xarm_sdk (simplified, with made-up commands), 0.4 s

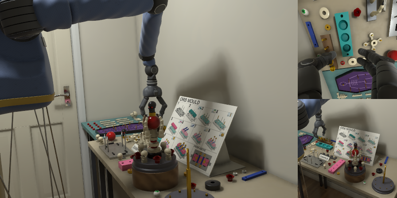R 738 207 133, -1 0 -100, -98 20 1, 62, tips 0 -44 176, 15 41 178, -15 41 178. Base. Camera 51 -1443 505, 37 92 -15, 92 -38 -5
arm.set_servo_cartesian([737.7, 207.2, 133.3, 179.3, -0.1, -101.6])
arm.set_gripper_position(347)
arm.move_thumb(0.0, -44.2, 176.5)
arm.move_index(15.2, 40.5, 177.7)
arm.move_middle(-15.2, 40.5, 177.7)
base.move(0.0, 0.0, 0.0)

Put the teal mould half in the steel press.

arm.set_servo_cartesian([741.2, 222.4, 93.1, 179.6, 0.0, -90.0])
arm.set_gripper_position(382)
arm.move_thumb(0.0, -46.1, 176.9)
arm.move_index(15.2, 44.9, 177.5)
arm.move_middle(-15.2, 44.9, 177.5)
